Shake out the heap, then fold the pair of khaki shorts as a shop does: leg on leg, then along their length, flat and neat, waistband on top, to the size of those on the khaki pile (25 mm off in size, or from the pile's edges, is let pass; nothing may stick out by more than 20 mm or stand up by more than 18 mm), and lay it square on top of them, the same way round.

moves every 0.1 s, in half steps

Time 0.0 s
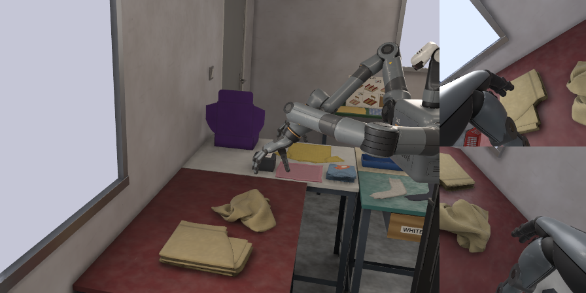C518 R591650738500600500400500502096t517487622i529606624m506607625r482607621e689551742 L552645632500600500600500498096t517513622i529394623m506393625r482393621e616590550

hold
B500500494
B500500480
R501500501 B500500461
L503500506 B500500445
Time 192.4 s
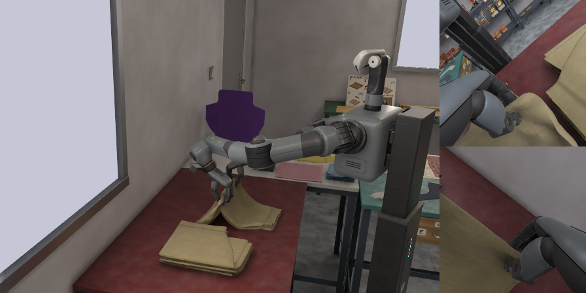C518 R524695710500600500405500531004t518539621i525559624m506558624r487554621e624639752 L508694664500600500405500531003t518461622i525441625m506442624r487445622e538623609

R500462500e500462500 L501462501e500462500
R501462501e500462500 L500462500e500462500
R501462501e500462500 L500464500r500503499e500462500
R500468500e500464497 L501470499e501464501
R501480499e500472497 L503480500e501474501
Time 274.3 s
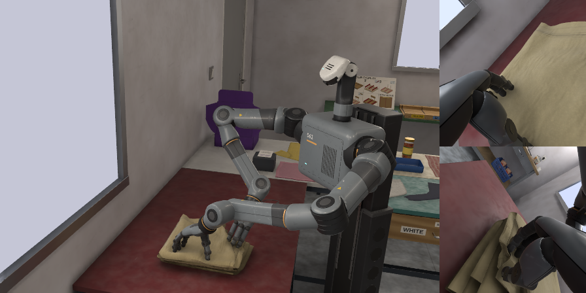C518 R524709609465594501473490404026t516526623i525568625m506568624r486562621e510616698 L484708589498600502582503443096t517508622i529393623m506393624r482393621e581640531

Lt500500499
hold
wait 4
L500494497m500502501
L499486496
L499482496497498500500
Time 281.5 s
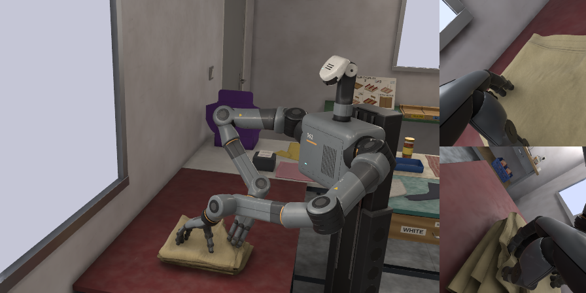C518 R524709609465594501473490404026t516526623i525568625m506568624r486562621e510616698 L486707599498600501582502444096t517513621i529393623m506393624r482393621e579641534

L500512500
L500512500
L500510500
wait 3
L499508499i500501500
L499510496t501499500
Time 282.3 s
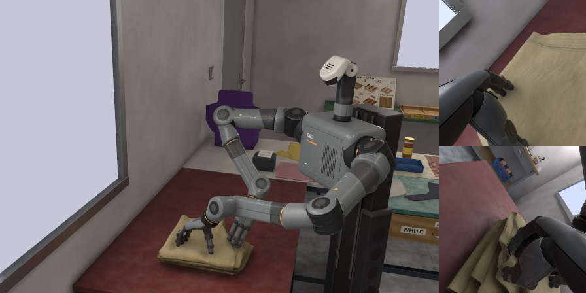C518 R524709609465594501473490404026t516526623i525568625m506568624r486562621e510616698 L486708599498600501582502443096t517513621i529394623m506393624r482394621e579642534

hold
R499508501 L499508493t501498500
L497508491t500497500m500500501
L497510491t500496501i500502501m500500501
L497510491t500496501i500503501
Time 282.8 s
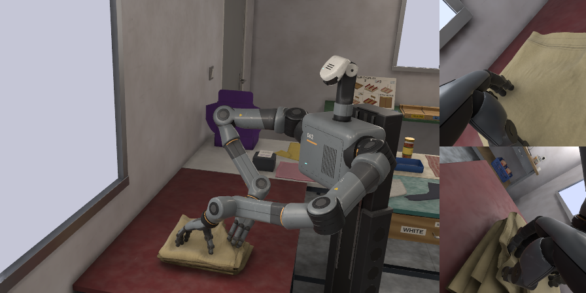C518 R524709609465594501473490404026t516526623i525568625m506568624r486562621e510616698 L486708599498600501582502443096t518512621i529394623m506392625r482393621e579642534

L497508489t500495501i500505501
L496510487i499505501
L495510489t499497501i499505502
L496508490i499507502m500502500
L497510489t497498500
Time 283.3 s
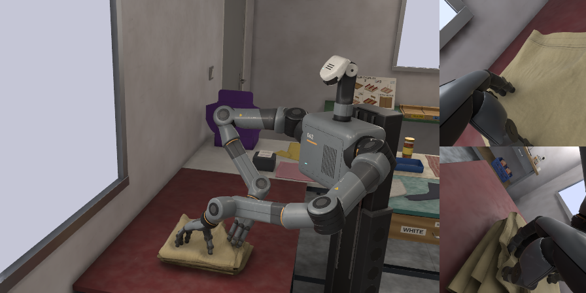C518 R524709609465593501473490404026t516526623i525568625m506568624r486562621e510616698 L485708598498600501582502443096t519510622i528401625m506392625r482393621e579642533

L496510487t497498500
L496510487
L497510486t497498501
L497510486i500504501m500502500
L496510487t497498500r500499500
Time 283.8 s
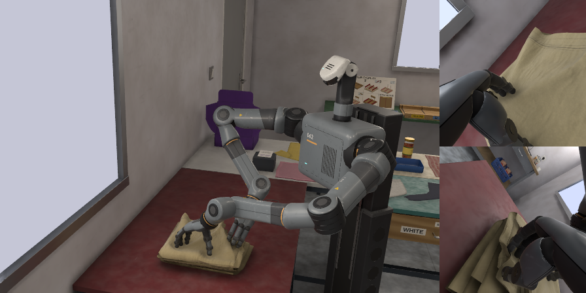C518 R524709609465594501473490404026t516526623i525568625m506568624r486562621e510616698 L485708596498600501582503443095t518509622i528403626m506393624r482393621e579641533

L496510487
L499510487m500501501
Lm500500501
hold
Li500502500
L497510491
hold
Li500504501
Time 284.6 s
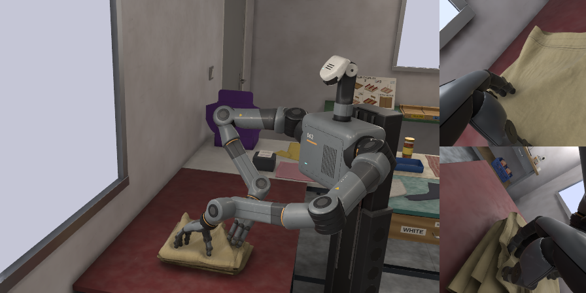C518 R524709609465593501473490404026t516526623i525568625m506568624r486562621e510616698 L485708596498600501582503443094t517509622i528403625m506393625r482392621e580641533

Li500505502
hold
Li500503500
Li500501500
Li500500499m500500499
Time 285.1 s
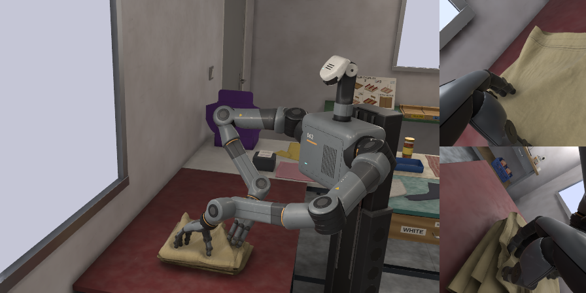C518 R524709609465593501473490404026t516526623i525568625m506568624r486562621e510616698 L485708596498600501582503443094t517509622i528403626m506393625r482392621e580641533

Li500500499
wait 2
Lt499499500i500502501
Li500503501
Li500504502m500500501
hold
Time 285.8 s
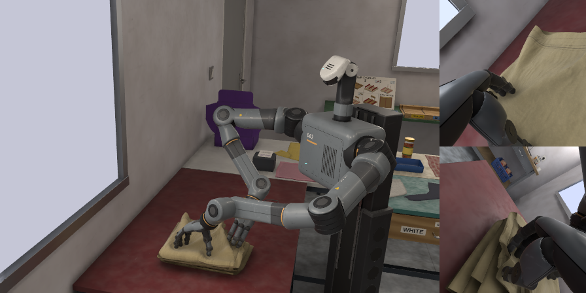C518 R524709609465593501473490404026t516526623i525568625m506568624r486562621e510616698 L485708595498600501582502443094t517508622i528403625m506393624r482392621e580641533

Li500505501
Li500503500
L499510493i500502500
L499508496
L499508499
